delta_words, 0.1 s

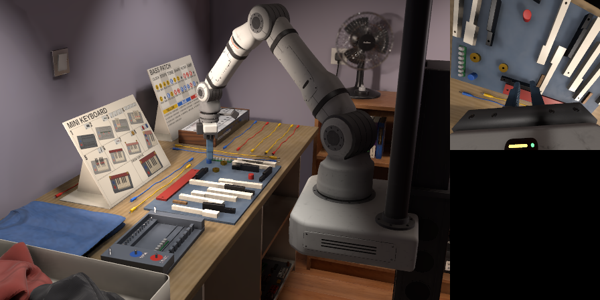R -52 621 1807, 0 100 -1, 10 -1 -100, 21. Base. Camera 718, 0 32 95, 100 0 0

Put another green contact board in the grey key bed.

R right 15 away 70 tipaway 1 cw 8 B500500500
